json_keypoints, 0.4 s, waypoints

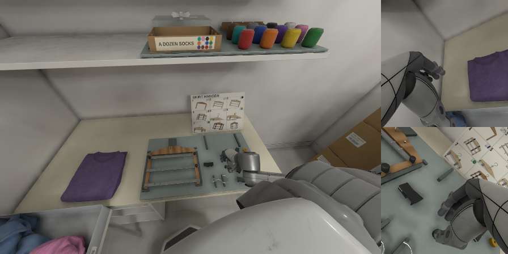R 355 -407 829, 0 0 -100, 98 -18 0, 26, tips 15 29 134, 25 72 136, 7 71 135, -11 44 71. L 495 449 1172, 0 0 -100, -100 0 0, 104, tips 9 10 133, 25 -112 135, 6 -113 135, -11 -113 131. Base. Head -29 46. Camera 123 -39 1536, 61 -33 -72, -48 -88 0
{"right": {"points": [354.8, -406.5, 948.5, 332.1, -402.7, 828.5, 377.6, -411.0, 828.5], "thumb": [15.1, 29.2, 134.1], "index": [25.2, 71.9, 135.8], "middle": [6.9, 71.5, 134.9], "ring": [-10.9, 43.7, 71.1]}, "left": {"points": [495.5, 449.1, 1292.0, 433.4, 449.0, 1172.1, 557.1, 449.0, 1171.9], "thumb": [8.8, 9.9, 133.1], "index": [24.9, -112.5, 134.8], "middle": [6.5, -112.6, 135.3], "ring": [-11.4, -113.3, 131.3]}, "base": [0.0, 0.0, 0.000], "head": [-0.499, 0.798]}

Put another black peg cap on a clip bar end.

{"right": {"points": [349.6, -420.5, 939.0, 326.8, -417.4, 819.0, 372.5, -423.9, 819.0], "thumb": [14.9, 29.1, 134.0], "middle": [6.9, 71.8, 134.9], "ring": [-10.9, 43.3, 70.8]}, "left": {"points": [495.8, 449.4, 1291.5, 433.7, 449.2, 1171.7, 557.4, 449.2, 1171.4]}, "base": [-0.1, 0.0, 0.000]}
